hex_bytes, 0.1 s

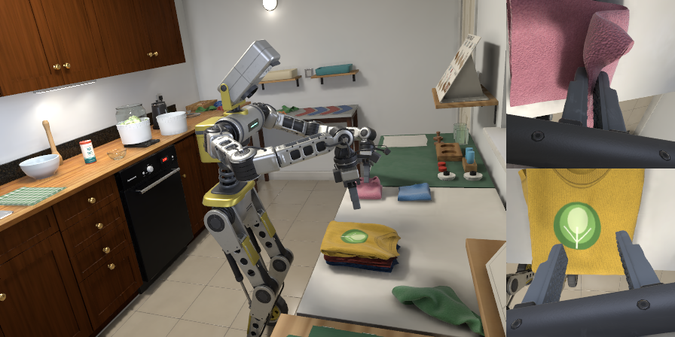R 246 499 1078, 14 99 -2, -12 0 -99, 50. L 413 635 1569, -18 88 -45, -33 -48 -81, 7. Base. Camera 1501, -4 31 95, 99 14 0

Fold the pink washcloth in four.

8008008008008008008C37FF7AE80778C7FE805F3C800800800
